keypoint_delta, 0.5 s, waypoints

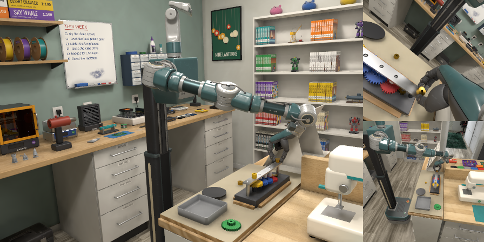R 386 435 1224, 0 100 1, -76 -1 64, 12, tips 16 34 124, 24 62 125, 7 60 125, -10 43 56, -22 41 51. Base. Camera 550, -1 20 98, 100 5 0

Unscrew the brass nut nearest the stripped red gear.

R500499501490500507508500490t499517494i498489497m500491496r500499500l500500500 B500500500
